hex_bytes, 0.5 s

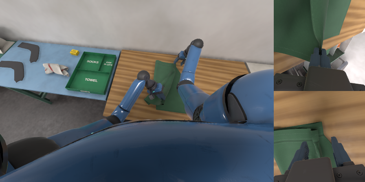R 367 667 595, -14 97 18, 98 17 -14, 55. L 181 630 249, 64 71 -30, 72 -69 -10, 5. Base. Camera 894, 0 90 43, 100 0 0

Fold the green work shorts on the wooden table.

7A78906E77578A27ED6A0800800800800800800FFF800800800
